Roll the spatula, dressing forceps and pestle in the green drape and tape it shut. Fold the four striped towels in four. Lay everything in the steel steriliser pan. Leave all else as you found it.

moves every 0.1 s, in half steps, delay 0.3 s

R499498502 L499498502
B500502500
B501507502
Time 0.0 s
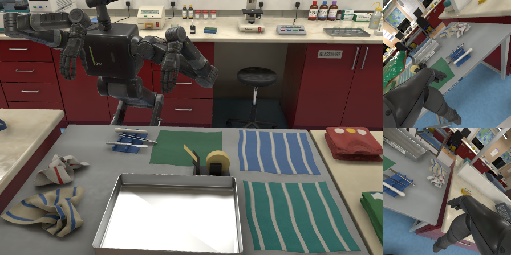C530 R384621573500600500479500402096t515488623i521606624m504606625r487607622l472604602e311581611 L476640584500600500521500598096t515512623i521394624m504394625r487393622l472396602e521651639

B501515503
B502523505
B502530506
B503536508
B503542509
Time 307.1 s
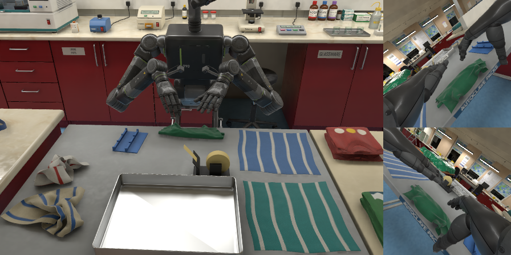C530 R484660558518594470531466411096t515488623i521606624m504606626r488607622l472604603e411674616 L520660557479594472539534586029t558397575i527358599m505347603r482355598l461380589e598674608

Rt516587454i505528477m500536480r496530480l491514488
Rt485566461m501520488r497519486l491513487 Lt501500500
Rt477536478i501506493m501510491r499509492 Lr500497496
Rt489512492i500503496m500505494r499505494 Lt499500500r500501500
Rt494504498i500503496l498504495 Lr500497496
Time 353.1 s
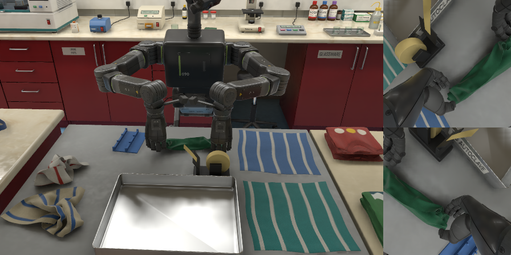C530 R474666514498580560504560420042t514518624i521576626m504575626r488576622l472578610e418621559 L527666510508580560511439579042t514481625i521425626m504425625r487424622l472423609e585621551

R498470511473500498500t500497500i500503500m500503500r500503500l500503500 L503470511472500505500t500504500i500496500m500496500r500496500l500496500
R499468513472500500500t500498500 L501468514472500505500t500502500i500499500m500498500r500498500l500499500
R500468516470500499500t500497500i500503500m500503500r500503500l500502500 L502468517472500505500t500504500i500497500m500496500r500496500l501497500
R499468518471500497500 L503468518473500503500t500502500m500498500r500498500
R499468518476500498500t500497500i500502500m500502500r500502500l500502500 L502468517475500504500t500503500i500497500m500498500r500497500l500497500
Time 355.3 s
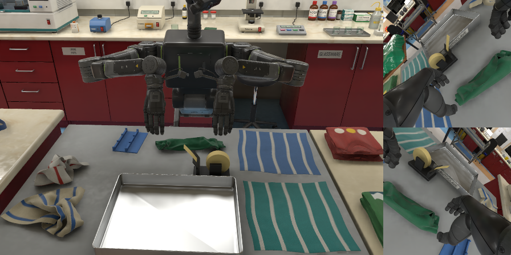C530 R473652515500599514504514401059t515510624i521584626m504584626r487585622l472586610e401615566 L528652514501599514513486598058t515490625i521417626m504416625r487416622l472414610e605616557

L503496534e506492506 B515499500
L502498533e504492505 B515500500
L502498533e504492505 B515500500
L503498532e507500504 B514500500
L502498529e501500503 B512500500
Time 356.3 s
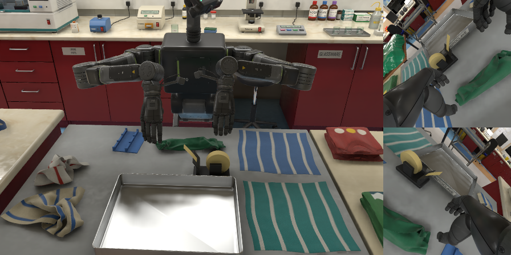C530 R473652500500599514505514401059t515510624i521584626m504584626r487585622l472586610e400615550 L528652514501599514513486598058t515490625i521417626m504416625r487416622l472414610e608614545

hold
hold
hold
hold
Rt500499500i500501500
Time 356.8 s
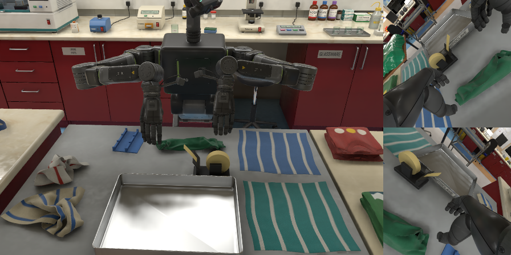C530 R472652499500599514505514401059t515510624i521584626m504584626r487585622l472586610e400615549 L528652515501599514513486598058t515490625i521417626m504416625r487416622l472414610e608614544

Rt500495501i499506501m500491498r500495499l501499500
Rt500488500i497514500m501473483r500477491l502484500
Rt500482499i495518498m502465464r502458468l506460486
Rt500484498i495514497m502473455r503464454l506455464
Rt500490498r502483458l504474454
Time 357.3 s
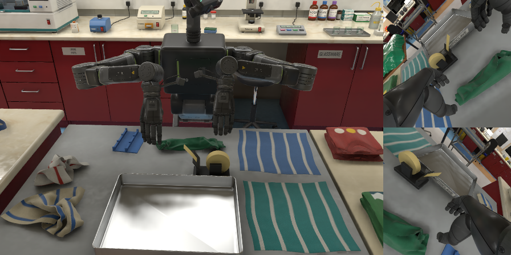C530 R472652499500599514505514401062t515506625i520588626m504578624r487581621l473585610e400615549 L528652514501599514513486598058t515490625i521417626m504416625r487416622l472414610e608614544

Rl501493469
Ri500501500m500499496l500501486
Rr500500498l501500498
Rr500500499l501500498
Rr500500499
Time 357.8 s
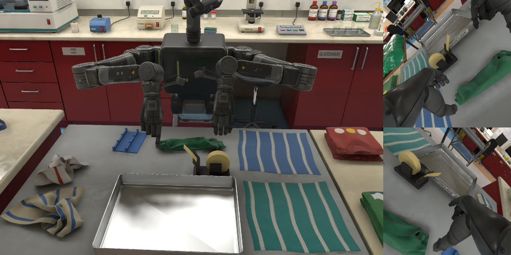C530 R472652499500599514504514401071t515489623i515605624m506544576r490540569l479538565e400615549 L528652515501599514513486598058t515490625i521417626m504416625r487416622l472414610e608614544

hold
Rl500501499
hold
hold
Rl500500499
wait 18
R499494502498496499500i500499500
R500492500497492498500t500503501i500497501
R499488497493488496500t500502501i500498501
R500486496490484497500t500504501i500497501
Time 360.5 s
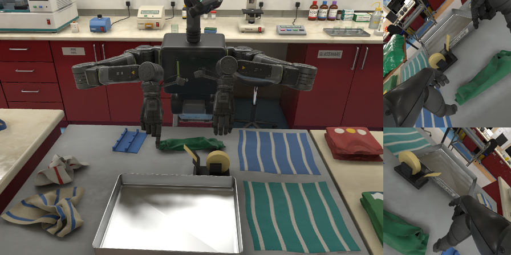C530 R472652499500599514505514401071t515488623i515606624m506544575r490540566l479539559e400615549 L528652514501599514513486598058t515490625i521417626m504416625r487416622l472414610e608614544

R501482494489480496500
R502480492488476493500t500505501i500496501
R502480492486474492500t500506501i500494501m500500499
R502480492486474492500t500503500i500497500
R503480490486474492500t500505501i500495501
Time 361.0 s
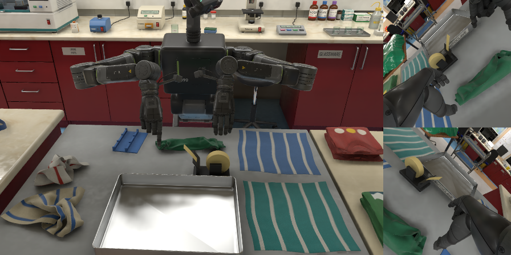C530 R473650497501600508516508402065t515492624i515601625m506544575r490540566l479539559e398615551 L528652515501599514513486598058t515490625i521417626m504416625r487416622l472414610e608614544

R504482489486474492500t500515501i500486501m500500497r500500497l500501498
R504484489486474492500t500503500i500497500m500500501r500501500l500501500
R506484490485474494500t500505500i500495500m501500500r500500499l501500500
R506484490485474494500t500494499i500505499m500500502r500500502l501500501
R506484490484474491500t500500499i500500499r500500501
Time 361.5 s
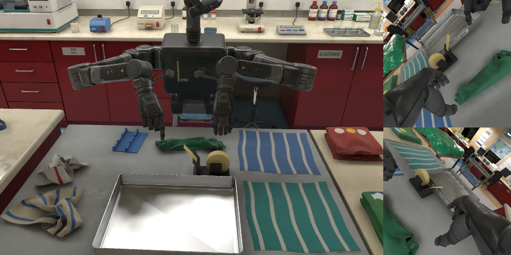C530 R474645494507600498538495407051t515502625i515591627m506544573r490540565l479539559e393618555 L528652515501599514513486598058t515490625i521417626m504416625r487416622l472414610e608614544

R507488488486474492500t501513500i501488500m500500498r500500499l500500499
R509488489486474492500t500502500i500498500m500500501r500500501l500500501
R510490487486474492500t500502499i500499499m500500501r500500501l500500501e495508504
R508492486486474492500t500504499i500496499m500500501r500500499l500499500
R508492486485474494500t500499500i499500500r500500499
